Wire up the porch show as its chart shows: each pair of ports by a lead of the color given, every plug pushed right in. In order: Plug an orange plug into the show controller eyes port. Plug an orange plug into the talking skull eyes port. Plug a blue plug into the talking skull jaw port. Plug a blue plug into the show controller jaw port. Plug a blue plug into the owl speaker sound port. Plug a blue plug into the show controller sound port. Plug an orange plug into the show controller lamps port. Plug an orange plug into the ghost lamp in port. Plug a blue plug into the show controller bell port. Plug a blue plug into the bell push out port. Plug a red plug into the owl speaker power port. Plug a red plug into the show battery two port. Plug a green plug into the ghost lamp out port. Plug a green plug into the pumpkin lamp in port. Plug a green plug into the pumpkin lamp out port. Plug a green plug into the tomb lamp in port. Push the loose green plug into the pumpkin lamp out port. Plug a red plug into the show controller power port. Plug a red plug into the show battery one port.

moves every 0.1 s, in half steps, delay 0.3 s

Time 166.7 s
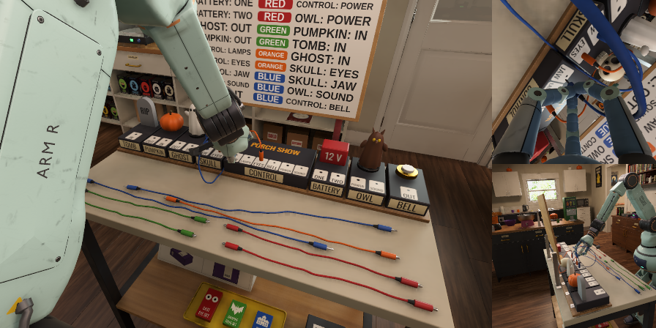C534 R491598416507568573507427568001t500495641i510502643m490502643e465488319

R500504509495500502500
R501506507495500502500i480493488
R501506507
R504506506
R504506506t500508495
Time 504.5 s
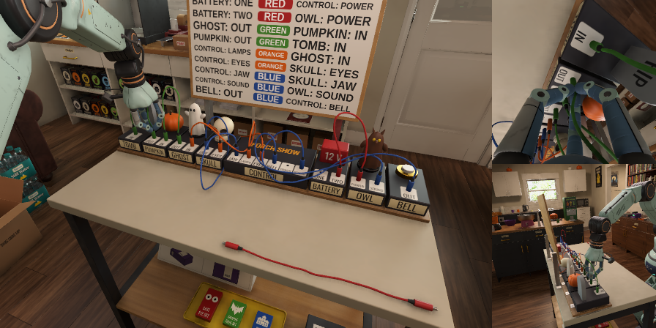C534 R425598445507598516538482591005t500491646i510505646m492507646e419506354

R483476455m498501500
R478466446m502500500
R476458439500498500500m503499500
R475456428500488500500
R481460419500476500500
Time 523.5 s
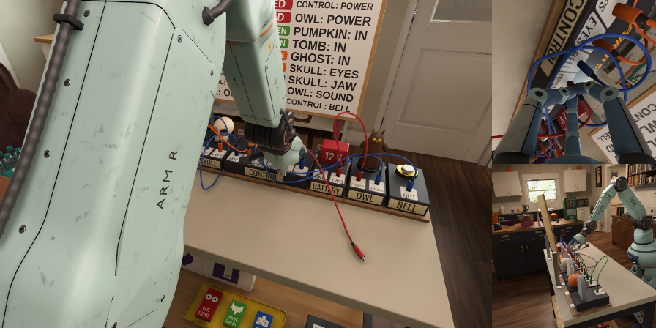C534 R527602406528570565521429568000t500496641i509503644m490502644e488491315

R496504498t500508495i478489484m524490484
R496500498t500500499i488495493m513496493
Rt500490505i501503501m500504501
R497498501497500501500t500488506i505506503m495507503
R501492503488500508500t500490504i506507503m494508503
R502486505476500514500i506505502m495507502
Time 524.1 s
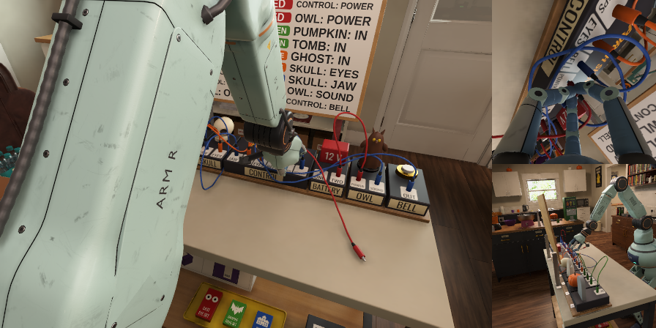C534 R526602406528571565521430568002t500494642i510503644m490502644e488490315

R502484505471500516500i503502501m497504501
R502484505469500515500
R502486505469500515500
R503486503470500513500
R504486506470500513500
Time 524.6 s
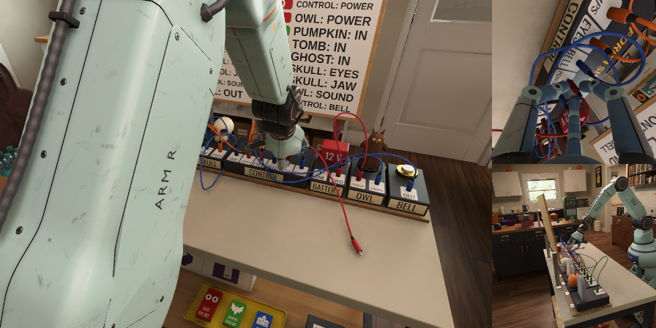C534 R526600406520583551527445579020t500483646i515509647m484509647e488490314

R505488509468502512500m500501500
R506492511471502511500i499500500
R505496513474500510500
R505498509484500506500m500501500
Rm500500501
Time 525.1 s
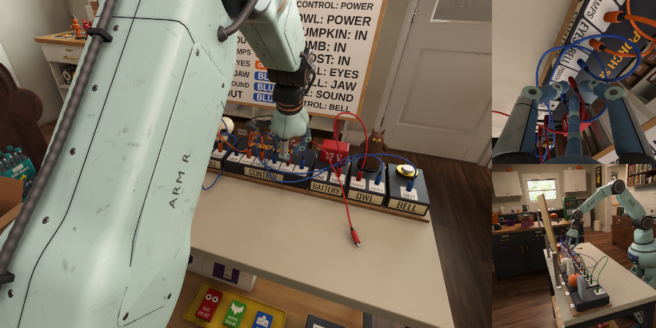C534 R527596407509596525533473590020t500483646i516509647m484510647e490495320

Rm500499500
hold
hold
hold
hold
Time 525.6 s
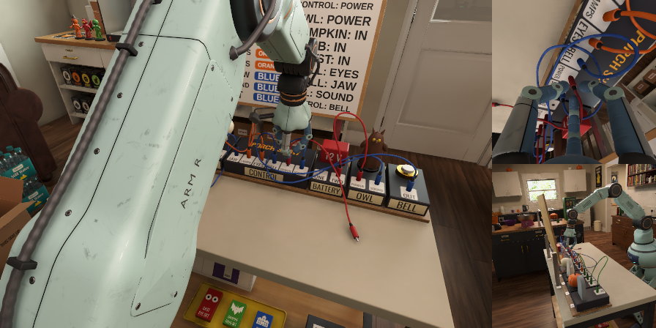C534 R527596408506599516534483592019t500483646i515509647m485509647e492500325

Rm500501500
hold
hold
hold
hold
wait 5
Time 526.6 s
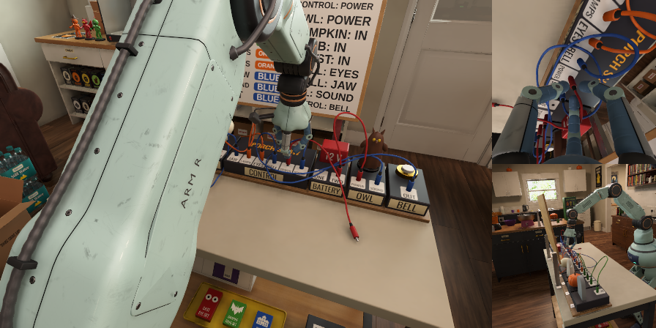C534 R527596408506599516534483592019t500483646i515509647m485509647e492500325

Rm499500500
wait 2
R501500503
R500502504t500504500i495497500m504498500
hold
R499502502t500504500i495497499m504498500
R500502500t500504500i495497499m505498500
R501504498t500504500i496497500m504498500
R500504496t500504500i496497500m505497500
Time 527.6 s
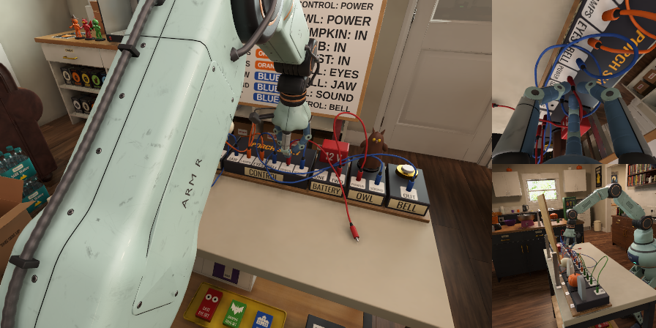C534 R527596409506599516534483592012t500486646i511507647m488507647e492501325

R498504495t500504500i501500500m503498500
R498508495t500501500i498498499m502499499
R500514496t500504498i492495496m507496496
R500516496t500507496i488493493m511493493
R500518496t500508495i486492492m513492492
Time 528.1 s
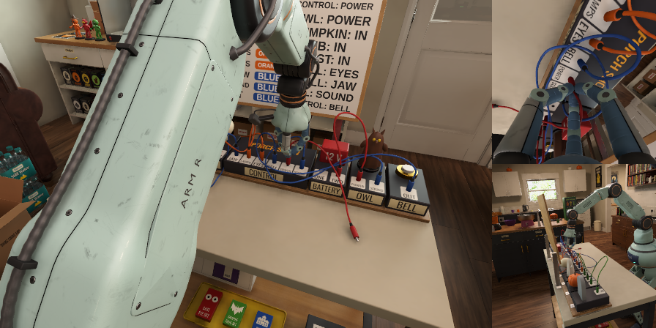C534 R527597408506598516534483592004t500491647i509505647m491505648e492500325

R499520497t500508496
R499524497
R497526497
R499522497
hold
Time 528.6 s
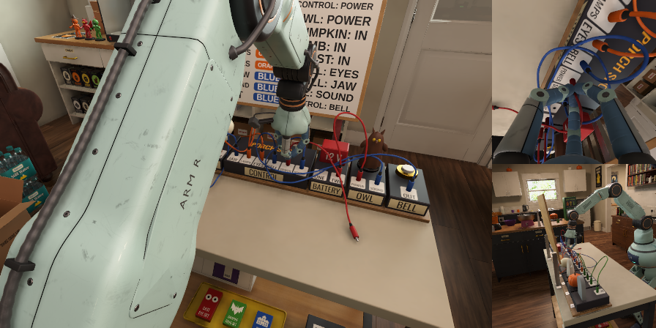C534 R527598407506598517534482592001t500492645i508504647m492505647e492500325

hold
R500514500t500505497i488493493m511493493
R500508500t500499499i495497497m504497497
R499504502t500491501i505503499m495502499
R499498502t500489501i508505500m492504500
R498486499t500490502i509506501m492505501
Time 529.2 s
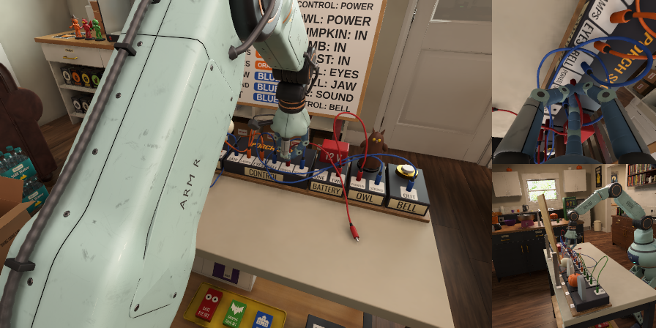C534 R527599407506598517534482592001t500493645i508504647m492505647e492500325

R499474497t500495501i506504501m493504501
R498458495t500499500i502501500m495503501
R499446493
R499442487
R501444478m500501500
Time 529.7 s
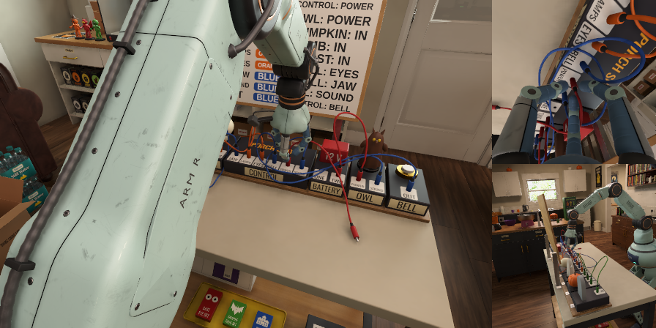C534 R527596407506599516534483592022t500481647i516510647m484509646e492499324

R505442469m502499500
R510442458
R520454441
R528472431
R520488454
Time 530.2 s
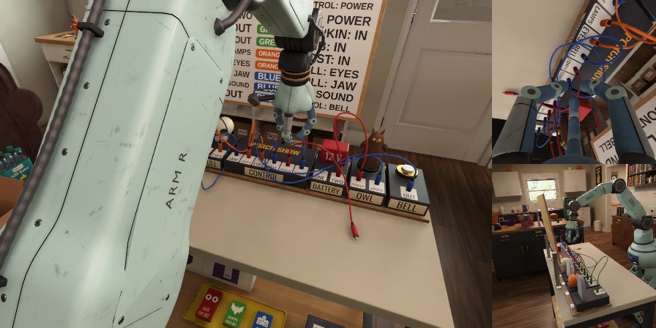C534 R527581402506598517534482592024t500481646i517510647m482511647e490492316

hold
hold
hold
hold
R521506481494496499500
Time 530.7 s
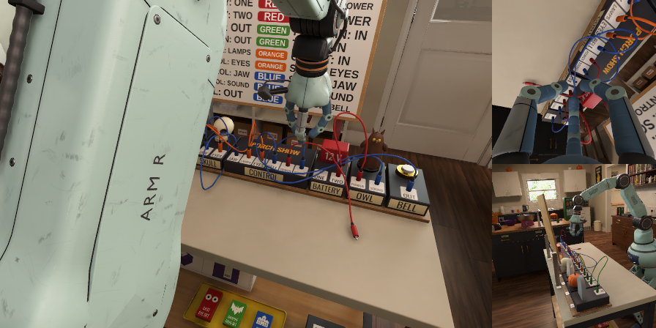C534 R531574390506598517534482592022t500481646i517510647m483510647e488485307

R544514465487490499500
R552518462478482499500
R549518463468474499500
R547518464461470498500
R549520463461468498500
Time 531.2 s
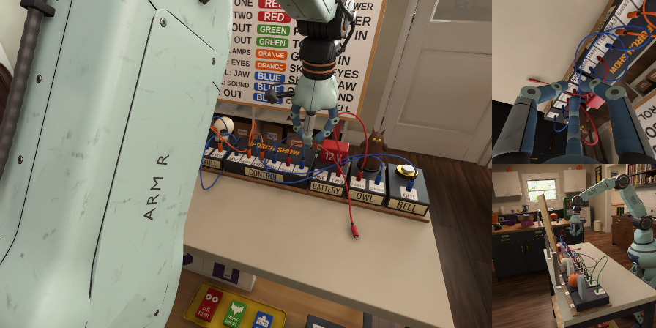C534 R536576386505599512531487594022t500481646i517510647m483510647e490486308

R547526464461468498500
R543532467462470496500
R535542474462470496500
R526552481461468498500
R516560489461468498500
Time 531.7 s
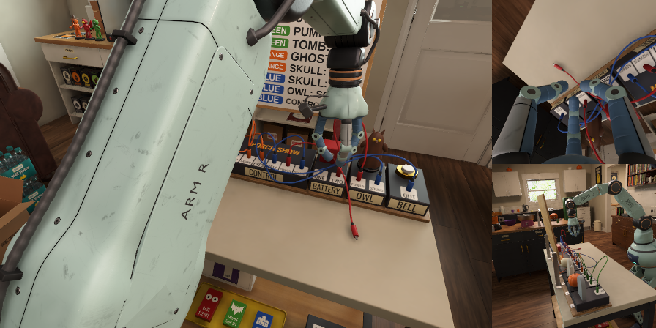C534 R549581374507598480503519598022t500481646i517510647m483510647e499496317

R510566493462470496500
R503564497469474497500
R501558498475478498500
R501546498486488498500
R502536496
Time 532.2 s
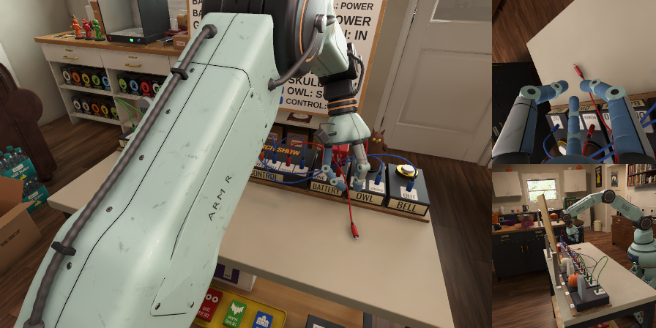C534 R556595368518585451477552582022t500481646i517510647m483510647e503511330

R501520498
hold
R500500500
hold
hold
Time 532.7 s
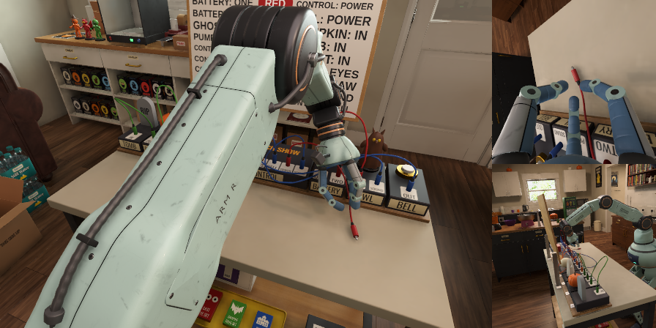C534 R556606368524578443470562572022t500481646i517510647m483510647e504519335

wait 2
R501502498
R502502495
R504502491
R504504491
R504504491
R504504491
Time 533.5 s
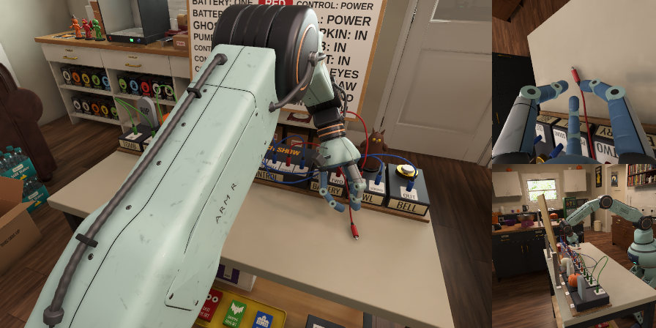C534 R557606367524579443470562572022t500481646i517510647m483510647e504519335

R506502492
R504502491500502500500
R504502491
R504504491
R504504491
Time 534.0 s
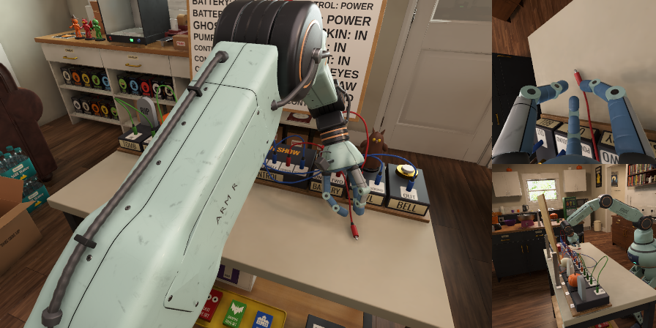C534 R558607364524579443470562573022t500481646i517510647m483510647e504518334

R504502491
R504504491
R504506491
R503508493
R502508495500502500500
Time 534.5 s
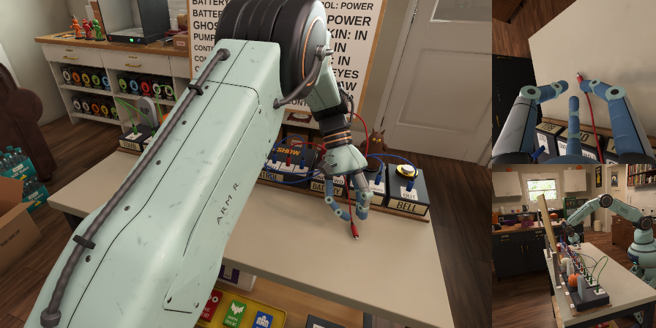C534 R559608362523579443470562573022t500481646i517510647m483510647e505517333

R502510496
R501510498
R501510498
R501512498
R500512500
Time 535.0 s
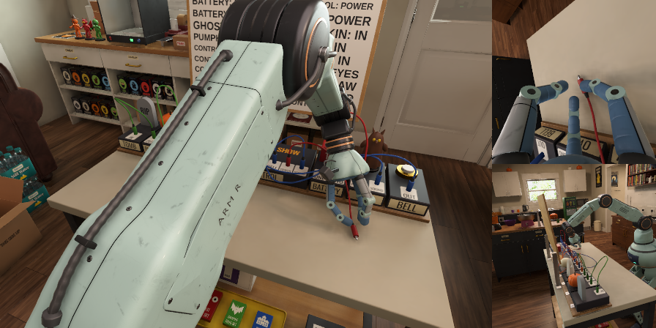C534 R560611360523579442471562573022t500481646i517510647m483510647e506517333

R500510500
R501510498
R501510498
R501512498
R500512500
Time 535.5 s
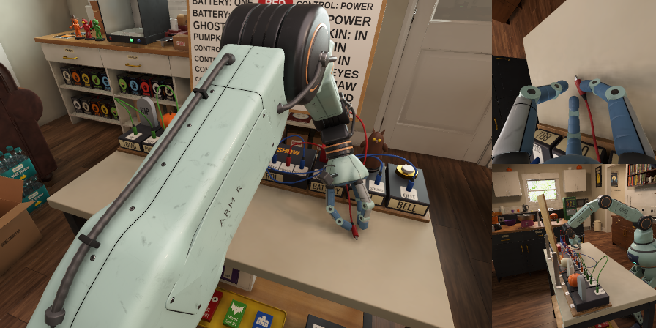C534 R560613360523579442471562573022t500481646i517510647m483510647e506518334

R500510500
R500510500
R501510498
R500498500
Ri500503501
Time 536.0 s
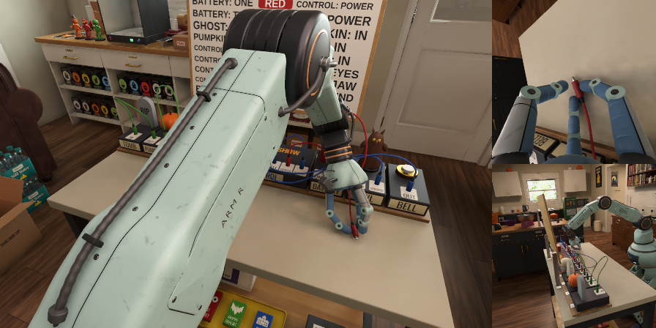C534 R560616359523579442471562573022t500481646i517509646m483509647e507520334

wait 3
Ri501500500
Ri500499500m501500500
R500502500t500504498i495497497m506497497
Rt500510496i488493494m513493494
Rt500514493i483490490m518490489
Rm515492491
